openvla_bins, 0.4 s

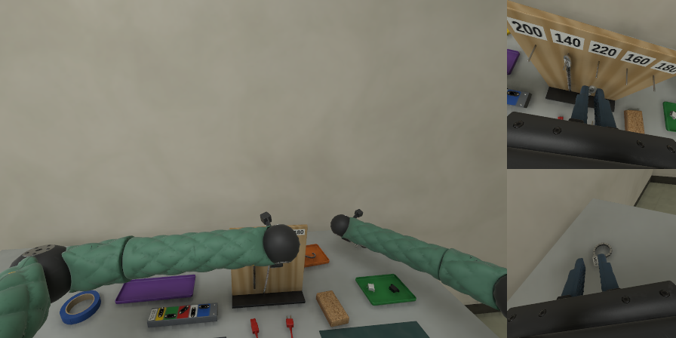R 468 302 1070, 57 38 73, 71 23 -67, 22. L 54 264 724, -4 44 90, 100 -6 7, 11. Base. Camera 727, 0 -94 -33

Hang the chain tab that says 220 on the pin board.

128 128 128 128 128 128 51 129 126 132 128 128 128 1 128 128 128
